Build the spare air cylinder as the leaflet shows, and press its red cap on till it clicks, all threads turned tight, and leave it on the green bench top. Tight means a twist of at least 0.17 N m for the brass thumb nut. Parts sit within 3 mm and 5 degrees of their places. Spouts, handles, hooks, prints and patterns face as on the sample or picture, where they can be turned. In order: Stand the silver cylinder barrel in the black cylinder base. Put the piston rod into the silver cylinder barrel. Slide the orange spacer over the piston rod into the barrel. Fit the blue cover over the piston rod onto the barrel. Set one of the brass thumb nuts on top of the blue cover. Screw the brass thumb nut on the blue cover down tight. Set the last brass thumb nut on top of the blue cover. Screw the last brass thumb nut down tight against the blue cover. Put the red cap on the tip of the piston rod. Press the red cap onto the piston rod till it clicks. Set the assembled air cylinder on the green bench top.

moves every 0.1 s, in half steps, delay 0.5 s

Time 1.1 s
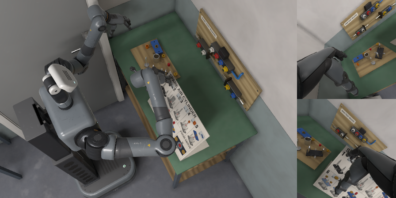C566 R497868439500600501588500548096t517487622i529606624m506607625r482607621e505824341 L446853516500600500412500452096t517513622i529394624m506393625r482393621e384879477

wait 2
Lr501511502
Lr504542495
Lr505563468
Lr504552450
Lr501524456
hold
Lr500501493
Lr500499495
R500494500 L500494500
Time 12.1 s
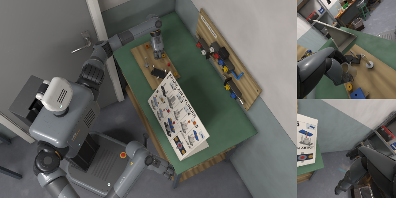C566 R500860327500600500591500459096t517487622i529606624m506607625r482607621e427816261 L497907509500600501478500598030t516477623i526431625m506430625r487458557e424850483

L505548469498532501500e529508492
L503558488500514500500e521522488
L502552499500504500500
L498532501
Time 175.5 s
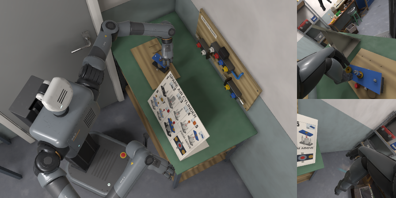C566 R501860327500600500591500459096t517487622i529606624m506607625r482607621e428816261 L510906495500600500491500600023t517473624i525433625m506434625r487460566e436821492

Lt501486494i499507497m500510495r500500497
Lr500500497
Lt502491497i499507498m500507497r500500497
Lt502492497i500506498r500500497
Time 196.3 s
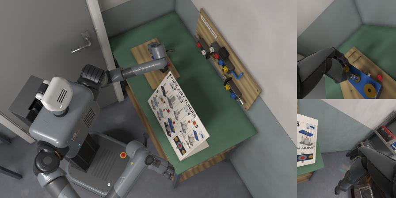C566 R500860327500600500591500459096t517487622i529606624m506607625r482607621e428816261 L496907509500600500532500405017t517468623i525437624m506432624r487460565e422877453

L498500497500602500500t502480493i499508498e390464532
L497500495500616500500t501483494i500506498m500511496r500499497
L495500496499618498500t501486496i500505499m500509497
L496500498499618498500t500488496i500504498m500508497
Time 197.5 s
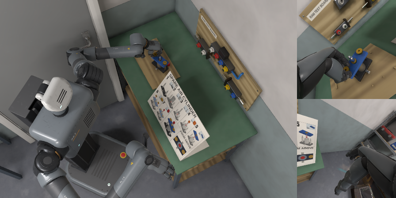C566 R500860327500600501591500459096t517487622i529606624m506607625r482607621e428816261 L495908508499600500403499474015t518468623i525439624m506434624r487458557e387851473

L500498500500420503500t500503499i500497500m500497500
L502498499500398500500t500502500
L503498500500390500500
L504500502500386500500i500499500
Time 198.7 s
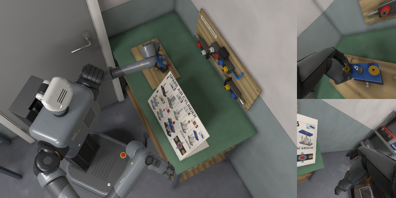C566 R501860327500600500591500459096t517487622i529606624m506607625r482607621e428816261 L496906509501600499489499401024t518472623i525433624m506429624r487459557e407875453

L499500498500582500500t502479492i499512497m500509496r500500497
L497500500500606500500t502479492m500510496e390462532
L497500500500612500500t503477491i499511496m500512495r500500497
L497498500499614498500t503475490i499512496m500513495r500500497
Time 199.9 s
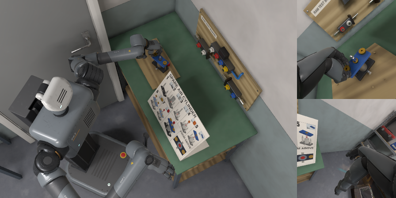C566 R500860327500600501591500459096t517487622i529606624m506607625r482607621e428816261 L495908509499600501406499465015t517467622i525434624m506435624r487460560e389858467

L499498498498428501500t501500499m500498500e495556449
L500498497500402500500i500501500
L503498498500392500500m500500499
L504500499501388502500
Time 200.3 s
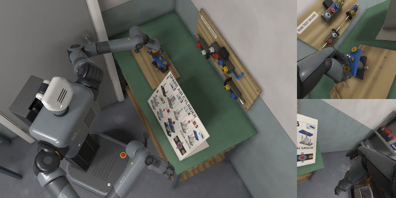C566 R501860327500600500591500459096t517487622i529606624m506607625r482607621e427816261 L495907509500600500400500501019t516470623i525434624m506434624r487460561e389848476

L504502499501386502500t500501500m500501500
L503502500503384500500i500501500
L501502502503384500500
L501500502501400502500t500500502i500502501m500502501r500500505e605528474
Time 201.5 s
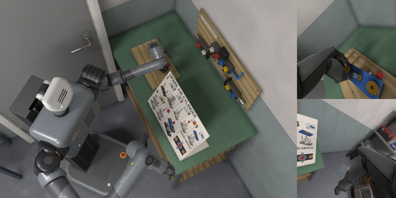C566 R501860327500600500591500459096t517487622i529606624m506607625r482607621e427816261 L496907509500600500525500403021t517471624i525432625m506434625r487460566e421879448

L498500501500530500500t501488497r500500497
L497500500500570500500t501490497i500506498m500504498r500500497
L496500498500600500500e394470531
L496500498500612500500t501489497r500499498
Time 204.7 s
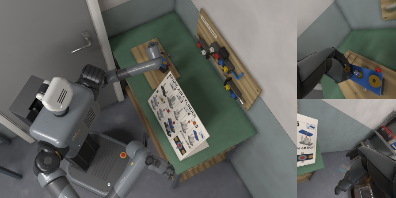C566 R501861327500600501591500459096t517487622i529606624m506607625r482607621e428816261 L496907509499600500487500401016t517469623i525436624m506436624r487460564e409876452

L497498502499604498500t500488497i499508498m500506498
L498498504500580497500t500494499i500503499m500503499r500499500e500428559
L498498504500550497500t501500500i500499500m500499500r500500502e511480522
L498498501499518498500t500500499
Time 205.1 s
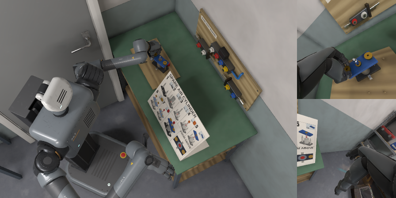C566 R500860327500600501591500459096t517487622i529606624m506607625r482607621e428816261 L495907509499600500424499435016t518468623i525436625m506436624r487460561e394866460

L500498500498492501500t500501500i500499500m500498500
L502496499498456501500t499502500i500498500m500498500e494536467
L502496499500420500500t500503500i500497500m500497500
L500498497500398500500t500503500i500497500
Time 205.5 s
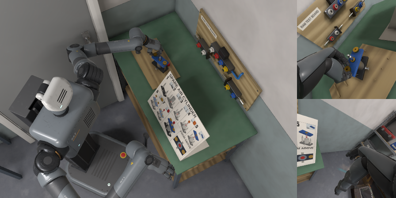C566 R500860327500600500591500459096t517487622i529606624m506607625r482607621e428816261 L495908509500600501400500497017t517470623i525436625m506436624r487459559e388847476

L502498496500390500500
L505500497503386500500t500502500m500499500r500500503
L506502498503386500500t499502500r500500504
L506502501501386502500m500499500r500500504
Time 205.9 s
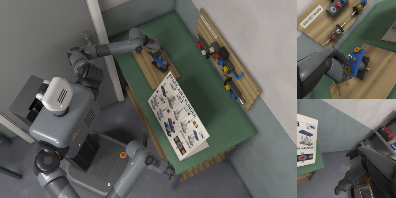C566 R501860327500600500591500459096t517487622i529606624m506607625r482607621e428816261 L495907510499600499402499479022t518472623i525433625m506433624r487460561e389851473

L504502502501386502500i500501500m500500501r500500503
L503502500501410502500t500496500i499506500m500505500r500500502
L502500499501446502500e557508491
L499500498501474502500m500505500
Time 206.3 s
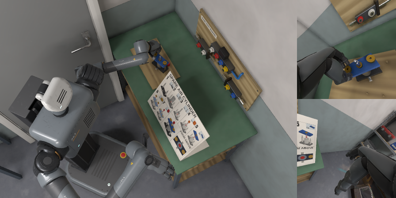C566 R500860327500600500591500459096t517487622i529606624m506607625r482607621e428816261 L495906509500600500449500414027t518474623i526430625m506431624r487460562e396869458

Lt500497501i500501500m500500499
Lt500498500i500503499m500503499
L500500500t501489497i499507498m500507497r500500498
Lt501484495i499510497m500509497r500500497
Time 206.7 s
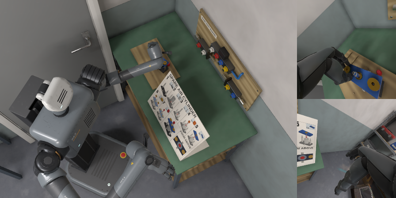C566 R501861327500600500591500459096t517487622i529606624m506607625r482607621e427816261 L496907509501600500519500402024t517474623i525434625m506433625r487460566e418879448

L500500500500506500500t501490497i500506498m500506498
L499498498500514500500i499507498m500507498r500500497
L497500500500542500500i500506498r500500497
L499500498500580500500t500491498i500506499
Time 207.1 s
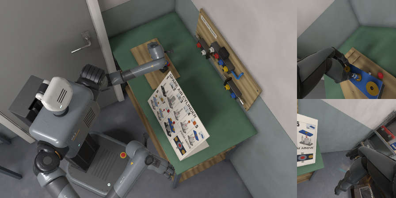C566 R500860327500600500591500459096t517487622i529606624m506607625r482607621e428816261 L496907509500600500526500403019t517471624i525436625m506434625r487460566e422879448

L496500498498604501500t500491498i500505499m500505499r500500497e391466534
L496500498497612500500t500490497m500505498
L494500499499614498500r500499497
L494500499499614498500
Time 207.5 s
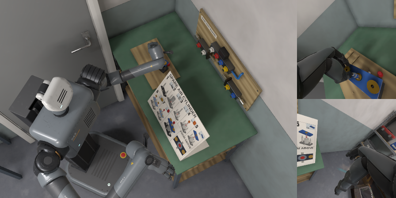C566 R501860327500600500591500459096t517487622i529606624m506607625r482607621e428816261 L496907509500600500517500401016t518470623i525438624m506436624r487460563e420879448

L496500501499610498500t499492498i500505499m500505499r500499498
L495500503499604498500r500499499
L495498503499588498500t500496499i500503499m500503499
L498498504499558498500t500499500i500501500m500500499r500500501
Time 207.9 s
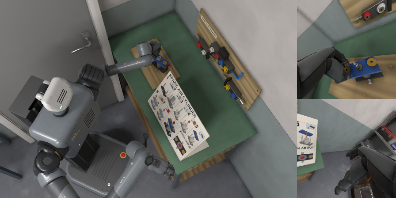C566 R500860327500600501591500459096t517487622i529606624m506607625r482607621e428816261 L495907509499600500444499417017t518470623i525438625m506436625r487460559e401872455

L500498503499526498500t500501500i500499500m500499500r500501501
L500498503500500500500t500501500i500498500m500498500
L498498501500468500500t500501500i500498500m500498500
L499498498500432500500t500502500i500497500m500497500
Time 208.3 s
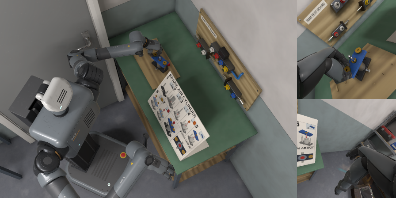C566 R500860327500600501591500459096t517487622i529606624m506607625r482607621e428816261 L495907509499600500401499483017t518470623i525438625m506436625r487458557e388853471

L500498497500408500500t500503500i500497500m500497500e506582429
L503498498500394500500t500502500
L504500499500388500500
L506500501500386500500
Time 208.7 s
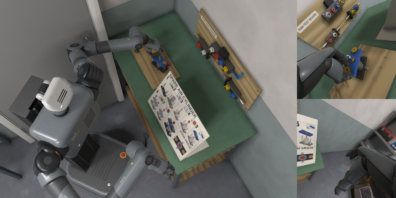C566 R501860327500600500591500459096t517487622i529606624m506607625r482607621e428816261 L494907509500600500400500497021t518472623i525436625m506434625r487459558e389847477

L504500499501386502500i500498500r500500502e597564453
L503502500501388502500t499501500r500501505
L503502500501398502500t499496500i500505500m500504500r500501508
L503502500501430502500m500505500
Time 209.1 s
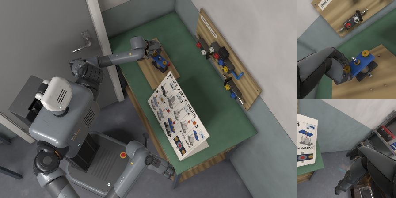C566 R500860327500600500591500459096t517487622i529606624m506607625r482607621e428816261 L494907509500600499426499433026t518474623i525432625m506431625r487459558e390862463

L502502499500466503500m500505500
L499502498500496503500t500497499i500503499m500502499
L499500498501524502500t501491498i500506498m500505498r500499498
L499500498500566500500t501485495i499508497m500507496r500500497e425482522
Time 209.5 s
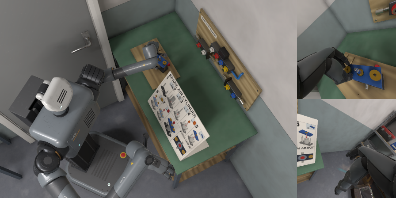C566 R500860327500600500591500459096t517487622i529606624m506607625r482607621e428816261 L495906509501600500501500400027t518475623i526431625m506431625r487460561e409876452

L497502500498598501500t501484495i499509497m500508497
L496500498500612500500m500507497r500500497
L494500499499614498500t501485495m500508497r500500497e399438548
L496500501499614498500r500500497
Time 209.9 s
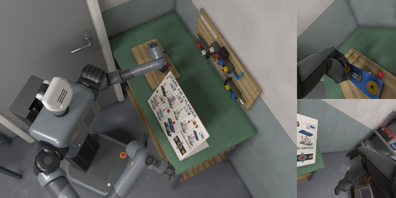C566 R501860327500600500591500459096t517487622i529606624m506607625r482607621e428816261 L495907510500600500520500402019t517470623i525435625m506434625r487460566e420878449

L497498502499612498500r500500497
L498498504499608498500
L498498504499598498500t500489497i500506498m500506498e490404579
L499498506500570497500t500496499i500502499m500502499r500500501e507448544
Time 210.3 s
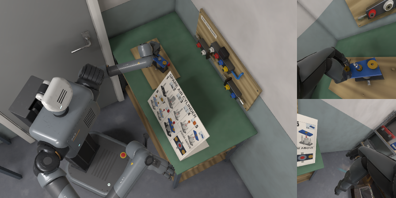C566 R500860327500600501591500459096t517487622i529606624m506607625r482607621e428816261 L495907509499600500451500413016t518468623i525437624m506435624r487460562e402872455

L501498504500540497500t500501500i500499500m500499500e512490513
L501496502500510500500t500501500i500499500
L500496500498482501500t500501500i500498500m500498500
L502496499500446500500t499502500i500498500m500497500e492544461
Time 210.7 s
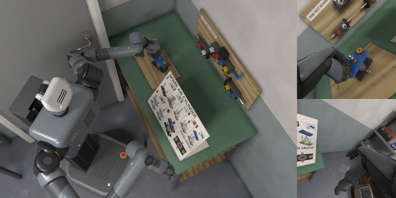C566 R500860327500600501591500459096t517487622i529606623m506607625r482607621e428816261 L494908509499600500403499476016t518468623i525437624m506435624r487460559e388853471

L500498497500416500500i500498500m500497500
L502498496500398500500m500499500
L503498498500390500500t500501500i500498500r500500501
L504500499500388500500t500501500
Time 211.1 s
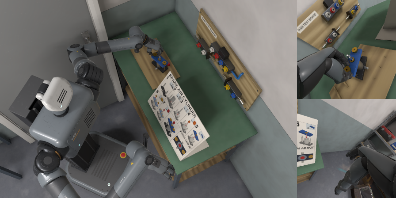C566 R501860327500600500591500459096t517487622i529606624m506607625r482607621e428816261 L494907509500600500400500499020t518471623i525435624m506434624r487460560e389847476

L504502499501386502500
L503502500501386502500t500502500r500500502
L504502499501388502500t499501500i500501500r500500506
L503502500501416502500t499497500i500504500m500504500
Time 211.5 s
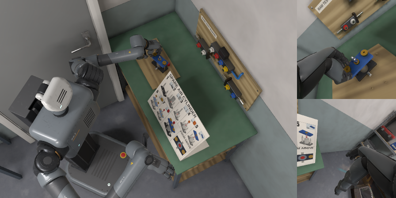C566 R500860327500600500591500459096t517487622i529606624m506607625r482607621e428816261 L494907509500600499421499439024t517472623i525432624m506431624r487460560e390860465

L502500499501452502500
L500500500501480502500i500504500m500499500
Lt501500500i500501500m500501500
L499500498t501491498i500505499m500505498r500500498
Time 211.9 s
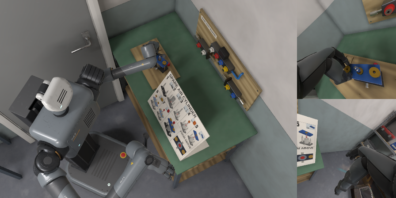C566 R500860327500600500591500459096t517487622i529606624m506607625r482607621e428816261 L495907509501600499493499400026t517473623i525431624m506431624r487460562e408876451

Lt502484495i499508497m500509497r500500497
Lt501486496
L500500500500506500500t502485495i499509497m500508497r500500497
L499500498500516500500t502484495m500509497r500500497
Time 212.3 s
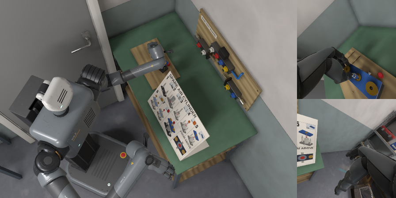C566 R501860327500600500591500459096t517487622i529606624m506607625r482607621e428816261 L495907510500600500525500403021t517471623i525435625m506432624r487460567e421879448

L499500498500550500500t502483495i499510498m500510497r500500497e443488516
L499500498500588500500t501484495m500509497r500500497
L496500498500608500500
L496502498499614498500t502483494i499510497r500499497e393446547
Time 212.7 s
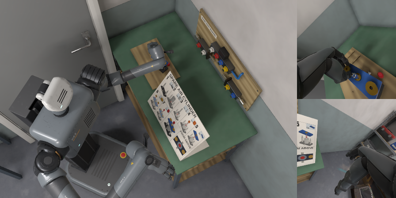C566 R501860327500600500591500459096t517487622i529606623m506607625r482607621e428816261 L495907509500600500524500403016t517468622i525436624m506434624r487460564e421879448

L496502498499614498500
L494500499500614500500
L496500501500610500500t501485495i499509497m500508497r500499498
L497500502499606498500t501487496i499508498m500507498e477398585
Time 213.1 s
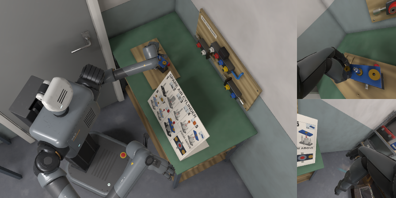C566 R501860327500600501591500459096t517487622i529606624m506607625r482607621e428816261 L495907509500600500478500402016t517468623i525436625m506435624r487460560e410877451

L498500501499584498500t500494498i500504499m500503499r500499500
L498500501499552498500t500499500i500500501m500500499r500501501e512462533
L501498502t500501500i500499500m500499500e511506502
L500498500498494501500t500501500i500498500m500498500e504524485
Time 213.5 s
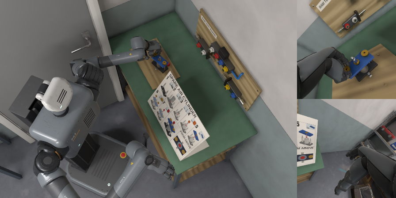C566 R500860327500600501591500459096t517487622i529606624m506607625r482607621e428816261 L494907509499600501412500452016t517468623i525436625m506435624r487459558e391862463

L500498500498460501500t500501499i500498499m500498500e494538467
L502498499500422500500t500502500i500497500m500497500
L502498496500400500500t500502500i500498500
L503498498500390500500m500499500
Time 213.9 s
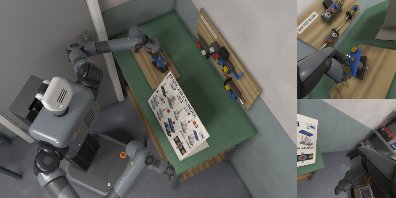C566 R500860327500600500591500459096t517487622i529606624m506607625r482607621e428816261 L494908509500600501400500503018t517469623i525435625m506434624r487458557e389847476

L504500499502386499500m500501500
L504500499503386500500t500501500i500499500m500501500r500500501
L506500501501386502500r500500502
L504502502501386502500t500503501m500499501r500501505
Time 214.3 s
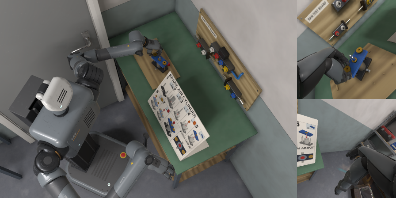C566 R500860327500600500591500459096t517487622i529606624m506607625r482607621e428816261 L494907509499600500407499464023t517471623i525432625m506431624r487459558e388855469

L503502500501406502500t500498501i499506500m500504501r500501508
L502502499501442502500
Lt500496500m500505499
L498500501501502502500t500494498i500503498m500503498r500499500
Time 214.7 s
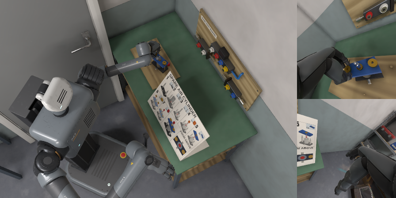C566 R500860327500600500591500459096t517487622i529606624m506607625r482607621e428816261 L495907509501600499475499403025t517472623i526431625m506432624r487459559e406876451

L497500500501536502500t501488496i500506498m500506497r500500497e459492515
L497500500500578500500
L497498500500604500500t501484495i499508498m500508497r500500497
L496498501500612500500t501480493i499510497m500509497r500500497e394450544
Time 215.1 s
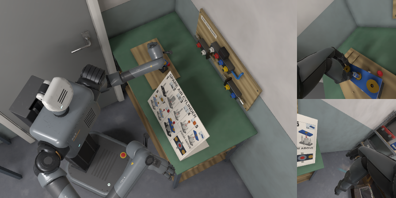C566 R501861327500600500591500459096t517487622i529606624m506607625r482607621e427816261 L495907509500600500521500402021t517471624i525435625m506434625r487460566e420880446

L496498501499614498500t501479493i499512496m500510496r500500497
L497498502499614498500r500500497
L497498502499612498500t501481494i499511497r500500497
L497498502499610498500t501482494i499510497m500509497
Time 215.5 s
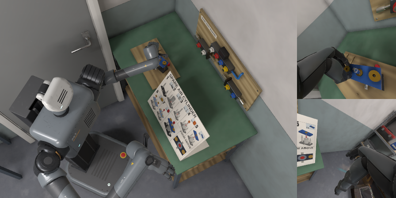C566 R501861327500600501591500459096t517487622i529606624m506607625r482607621e427816261 L495907509499600500483500401017t518469623i525436624m506436624r487460564e412878449

L498496504500592497500t500490497i500506498m500505498r500500499
L500496503500560497500t500499500i500501500m500501500r500500501
L501496502499528498500t500501500i500499500m500499500r500500502
L500496500499500498500t500501500i500499500m500499500
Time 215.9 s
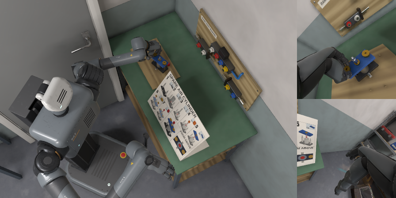C566 R500860327500600501591500459096t517487622i529606624m506607625r482607621e428816261 L494908509499600500415499447016t518468623i525436624m506436624r487460560e392865461

L499496498500468500500t500501500i500498500m500498500
L500496497500432500500t500502500i500497500m500497500e491554453
L500498497500408500500t500503499m500497499
L503498498500394500500
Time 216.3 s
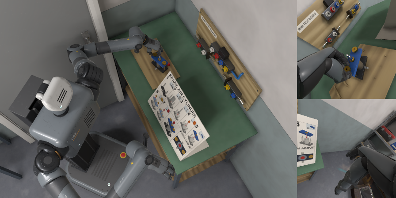C566 R501860327500600500591500459096t517487622i529606624m506607625r482607621e428816261 L494908510500600500400500502018t518470623i525435625m506435624r487460559e389848476

L505500497500388500500t500501500m500500499
L504502499500388500500t500501501m500500501r500500502
L503502500501388502500t500502501m500500501r500500504
L503502500501386502500i500499500r500500505
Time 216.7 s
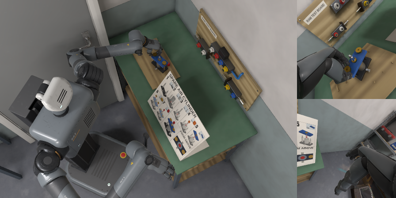C566 R500860327500600500591500459096t517487622i529606624m506607625r482607621e428816261 L494907509500600500405500469023t518472623i525432625m506432624r487460560e388852472

L503502500501396502500t499497500i500504500m500503500r500500504
L503502500501430502500t499496500m500505500r500500503
L502500499501464502500t499496500i500505500
Lt500497499i500502499m500502499
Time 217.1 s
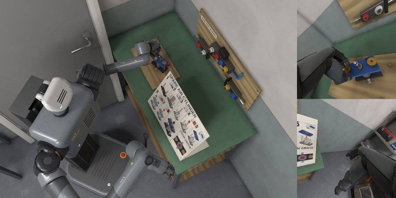C566 R500860327500600500591500459096t517487622i529606624m506607625r482607621e428816261 L495907509501600499459499409026t517474623i525432625m506431624r487460561e398871456

Lt501487496i500506498m500506497r500500498e502496506
Lt502481494i499509497m500509496r500500497
Lt502485495i499508498m500508497
Lt502482494i499509497m500510496r500500497
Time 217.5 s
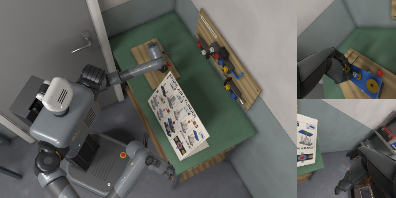C566 R501861327500600500591500459096t517487622i529606624m506607625r482607621e427816261 L495907510501600500520500402022t517472623i525434625m506433625r487460566e419879448

L497500500500508500500t501485495i499508498m500508497r500500497
L497500500500528500500t501486496i499507498r500500497
L497500500498566501500t501486495r500500497
L497500500498598501500r500500497e399470531
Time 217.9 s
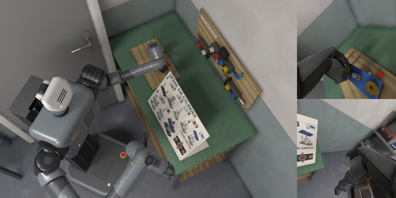C566 R501860327500600500591500459096t517487622i529606624m506607625r482607621e427816261 L495907509500600500523500403016t517468622i525436624m506434624r487460565e420879448

L496500501500612500500t501484495i499508498m500508497
L496500501500614497500t501482494i499509497m500509496r500499498
L497500502499614498500
L497500502499612498500
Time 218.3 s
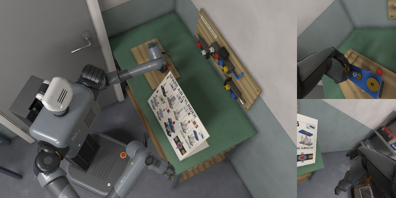C566 R501861327500600500591500459096t517487622i529606624m506607625r482607621e427816261 L495907509500600500508500400016t517468623i525436624m506434624r487460561e417878449

L496498505499608498500m500509497r500499499
L496498505500600497500t501486496i500506498m500507498
L499498506500572497500t500495499i500502500m500502500e506444550
L501498504499540498500t500501500i500499500m500500499r500501501e515492514
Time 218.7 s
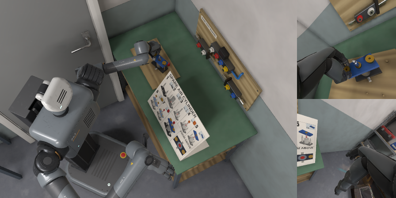C566 R500860327500600501591500459096t517487622i529606624m506607625r482607621e428816261 L495908509499600500432499426016t517468622i525437624m506435624r487459558e397870457

L501498502499510498500t500501500m500499500
L502498499500482500500t500502500i500499500m500498500
L500498497500444500500t500502500i500498500m500497500e489540461
L500496497500412500500
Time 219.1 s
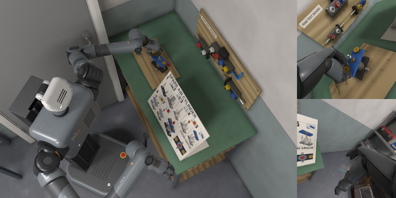C566 R500860327500600501591500459096t517487622i529606624m506607625r482607621e428816261 L494908509499600501400499494016t517468623i525437624m506435624r487458557e388849474

L500498497500394500500m500500499
L503498498500388500500m500501500
L504500499500386500500
L504502499501386502500
